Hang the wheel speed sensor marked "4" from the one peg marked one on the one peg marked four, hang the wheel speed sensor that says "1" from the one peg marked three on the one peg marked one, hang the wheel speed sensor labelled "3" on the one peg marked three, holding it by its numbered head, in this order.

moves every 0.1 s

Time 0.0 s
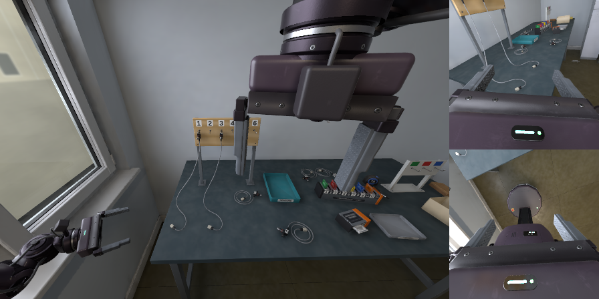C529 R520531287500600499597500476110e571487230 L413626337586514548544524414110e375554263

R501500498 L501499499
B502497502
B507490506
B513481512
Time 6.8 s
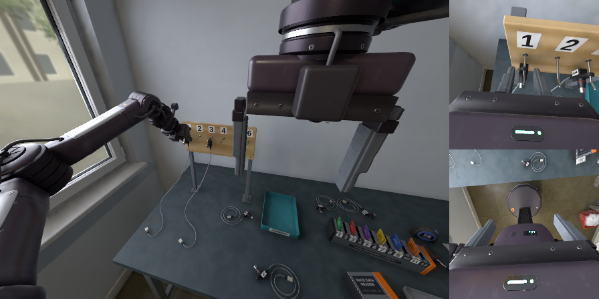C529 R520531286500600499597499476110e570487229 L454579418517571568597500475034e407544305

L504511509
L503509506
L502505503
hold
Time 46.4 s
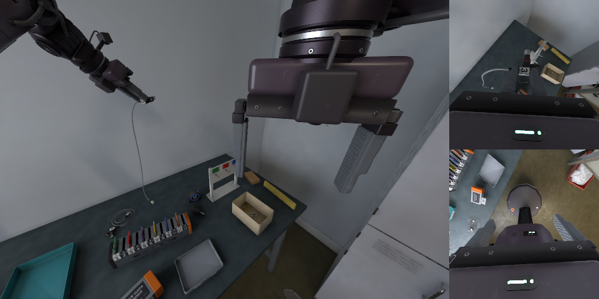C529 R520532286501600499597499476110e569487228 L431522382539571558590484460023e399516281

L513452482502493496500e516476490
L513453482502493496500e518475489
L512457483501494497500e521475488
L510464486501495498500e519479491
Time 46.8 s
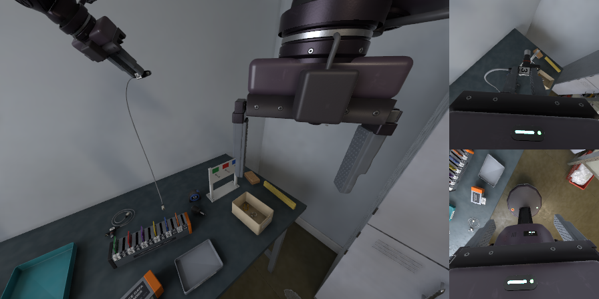C529 R520532286500600499597499476110e569487229 L435503375536568564593479469023e406505275

L507474490501497498500e515486494
L504487494501498499500
hold
L500499499
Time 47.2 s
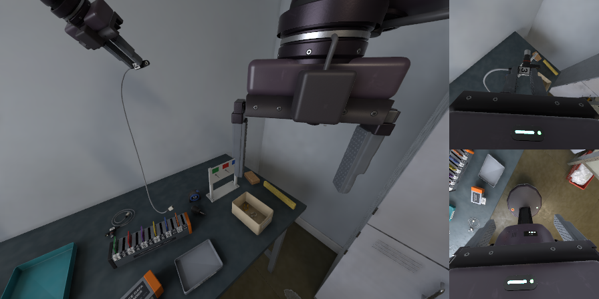C529 R520532287500600499597499476110e569487229 L437498373535567565593478472023e409502273

hold
hold
hold
hold
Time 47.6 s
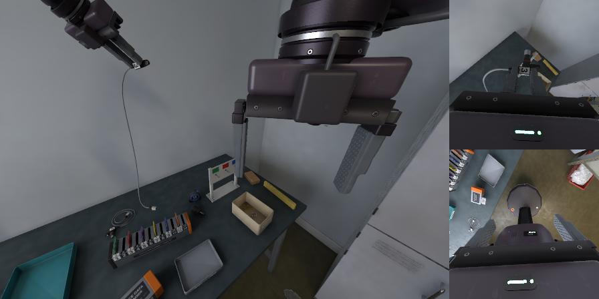C529 R520532286500600499597499476110e569487229 L437498373535567565593478471023e410501273

L502500498
hold
L501500498
hold
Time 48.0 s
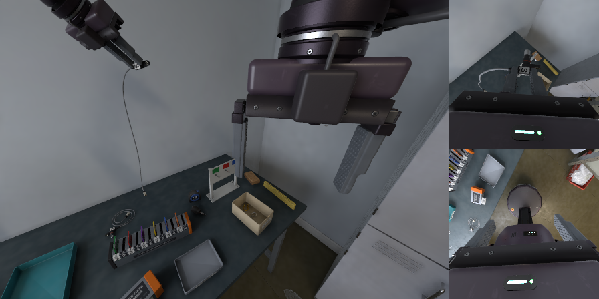C529 R520532287500600499597499476110e569487229 L437498373535567565593478471023e409502273

hold
hold
hold
hold
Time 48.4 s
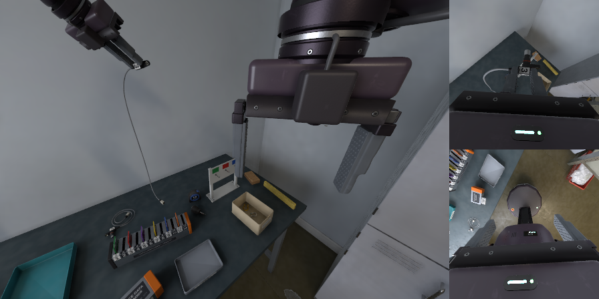C529 R520532286500600499597499476110e569487229 L437498373535567565593478471023e409502273

hold
hold
hold
hold
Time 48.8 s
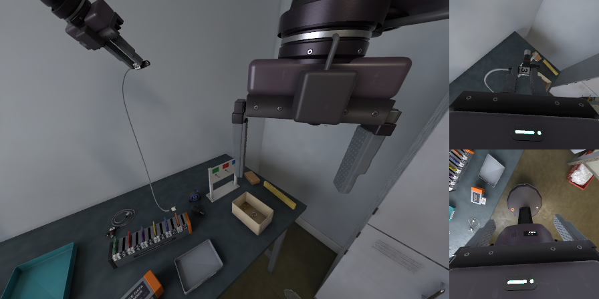C529 R520532286500600499597499476110e569487229 L437498373535567565593478471023e409502273

hold
hold
hold
hold
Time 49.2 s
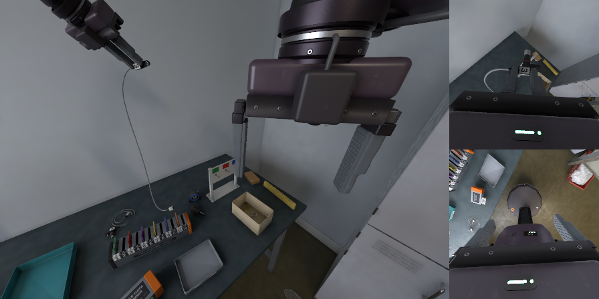C529 R520532286500600499597499476110e569487229 L437498373535567565593478471023e409502273

hold
hold
hold
hold
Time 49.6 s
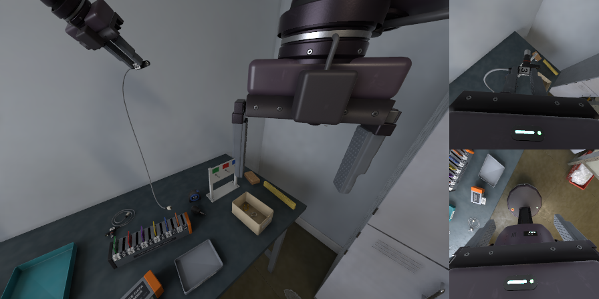C529 R520532286500600499597499476110e569487229 L437498373535567565593478471023e409502273

hold
hold
hold
hold
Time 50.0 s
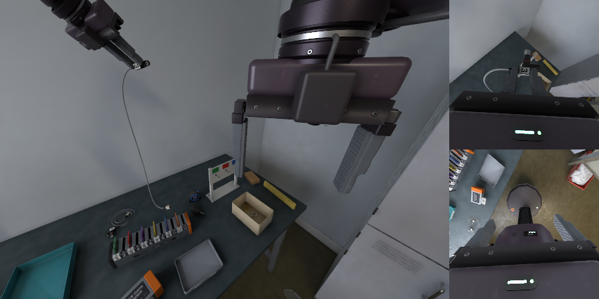C529 R520532286500600499597499476110e569487229 L437498373535567565593478471023e409502273

hold
hold
hold
hold
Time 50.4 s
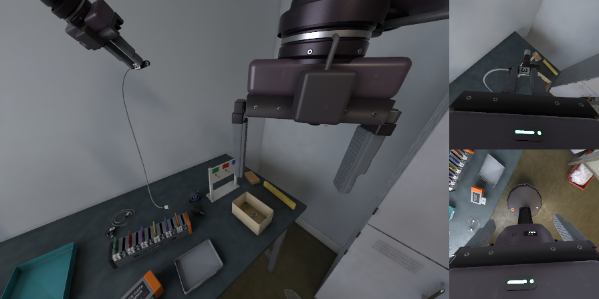C529 R520532286500600499597499476110e569487229 L437498373535567565593478471023e409502273

hold
hold
hold
hold
